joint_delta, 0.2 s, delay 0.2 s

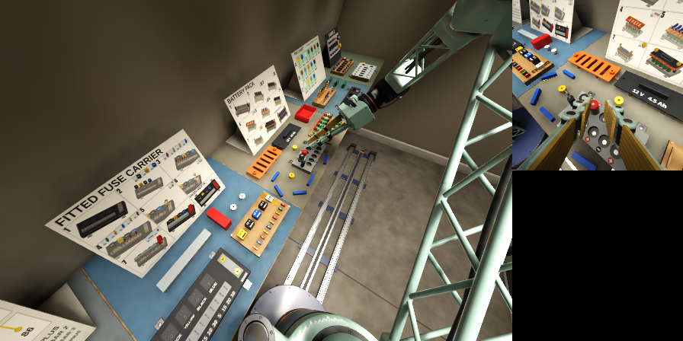R joints -13 48 93 39 72 -129, 683 362 950, -50 50 -71, 82 54 -19, 29. Torso joints 92. Base. Camera 41 252 1513, 50 34 -80, 57 -82 0

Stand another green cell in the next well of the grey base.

R528487471536515855500 B500500500
